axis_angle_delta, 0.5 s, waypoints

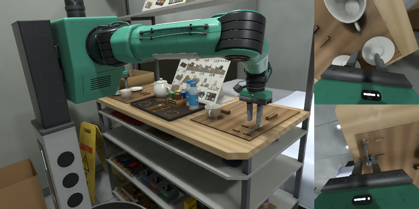R 505 -506 63, 0 0 -100, 4 100 0, 27. L 489 496 61, -1 0 -100, -67 74 1, 52. Base. Camera -306 -942 427, 58 76 -30, 78 -63 -8

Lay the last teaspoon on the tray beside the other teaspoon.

right position: 0.0 0.1 -3.6
left position: 0.0 0.0 0.0; rotation: -0.99 -0.16 -0.04 0.1
base: 0.0 0.0 0.0
